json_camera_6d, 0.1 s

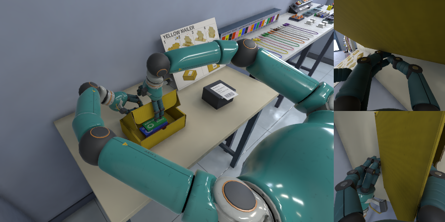R -74 -24 787, -20 50 84, 59 75 -30, 119, tips 0 -69 146, 12 67 147, -12 67 147. L -122 -13 862, 68 24 70, -58 75 31, 0, tips 0 4 144, 12 -4 146, -12 -6 146. Base. Camera 1444, 0 -73 -68
{"right": {"position": [-0.074, -0.024, 0.787], "rotation": [0.779, -0.437, 0.449, 0.593, 0.746, -0.303], "gripper": 0.119, "thumb": [0.000, -0.069, 0.146], "index": [0.012, 0.067, 0.147], "middle": [-0.012, 0.067, 0.147]}, "left": {"position": [-0.122, -0.013, 0.862], "rotation": [0.451, 0.612, -0.649, -0.581, 0.754, 0.308], "gripper": 0.000, "thumb": [0.000, 0.004, 0.144], "index": [0.012, -0.004, 0.146], "middle": [-0.012, -0.006, 0.146]}, "base": [0.000, 0.000, 0.000]}

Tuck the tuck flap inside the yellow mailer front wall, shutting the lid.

{"right": {"position": [-0.075, -0.025, 0.788], "rotation": [0.779, -0.436, 0.450, 0.591, 0.750, -0.296], "gripper": 0.117, "thumb": [0.000, -0.068, 0.146], "index": [0.012, 0.064, 0.148], "middle": [-0.012, 0.065, 0.147]}, "left": {"position": [-0.121, -0.012, 0.862], "rotation": [0.448, 0.613, -0.651, -0.581, 0.753, 0.309], "gripper": 0.000, "thumb": [0.000, 0.003, 0.144], "index": [0.012, -0.003, 0.146], "middle": [-0.012, -0.005, 0.145]}, "base": [0.000, 0.000, 0.000]}
